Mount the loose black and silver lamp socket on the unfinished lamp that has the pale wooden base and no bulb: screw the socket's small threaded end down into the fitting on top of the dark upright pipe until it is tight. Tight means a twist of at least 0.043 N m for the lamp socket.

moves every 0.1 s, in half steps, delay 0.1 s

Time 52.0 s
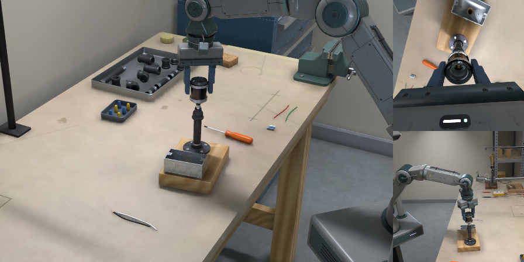C529 R509678627500600500400500493050e585607584

R500500500500612498500
R500500500500612498500
R500500500500612500500
R500500500500612500500
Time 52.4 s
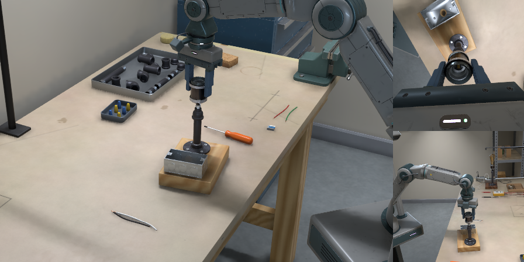C529 R509678627500600500427500568050e583606580

R500500500498614498500e484502478
R500500500498614498500
R500500500500612500500
R500500500500612500500
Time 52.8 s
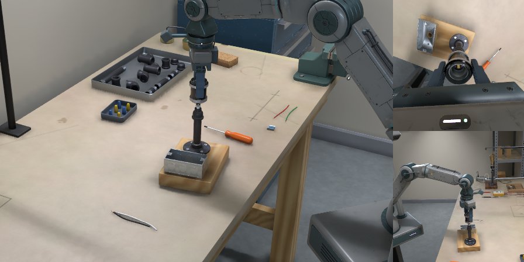C529 R509678627500600500500500600050e580606576

R500500500498612500500
R500500500498612498500
R500500500498612498500
R500500502498612500500
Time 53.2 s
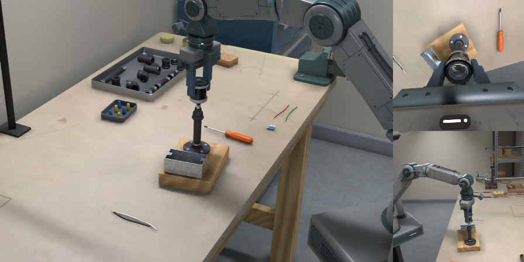C529 R509678627500600500573500569050e577606573

R500500502500612500500e484506478
R500500502500612500500
R500500500500612500500
R500500500498612500500
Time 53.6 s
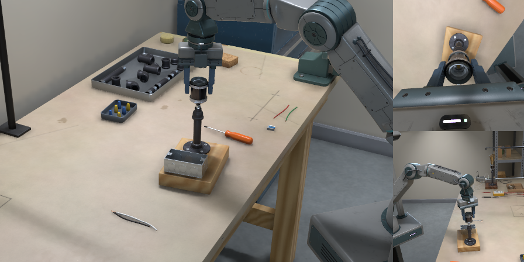C529 R509678627500600500600500494050e574607569

R500500502498612500500
R500500502498612498500
R500500502500612498500
R500500502500612500500e482510478
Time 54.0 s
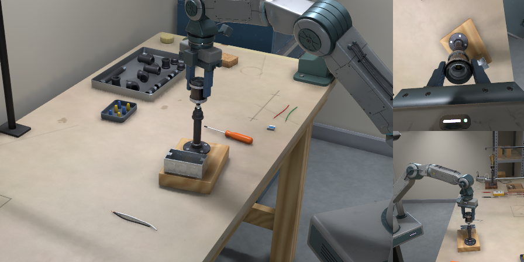C529 R509678627500600500564500423050e571609566

R500500502500612500500
R500500502498614498500
R500500502498614498500
R500500502500612500500
